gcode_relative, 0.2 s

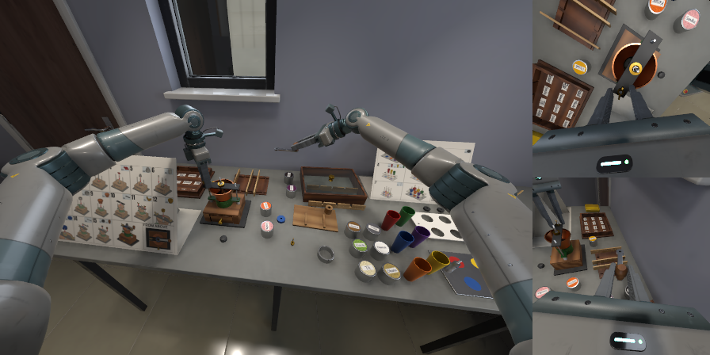R 854 -51 270, 32 75 -57, 92 -39 0, 27. L 672 306 184, 0 0 -100, -79 -62 0, 38. Base. Camera 143 9 641, 78 8 -62, 10 -100 0

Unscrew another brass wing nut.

T1 G91 G1 X0.0 Y0.0 Z0.0 A0.0 B0.0 C0.0 S0.2
T2 G91 G1 X0.4 Y-0.7 Z0.5 A-0.1 B0.1 C-24.9 S38.0
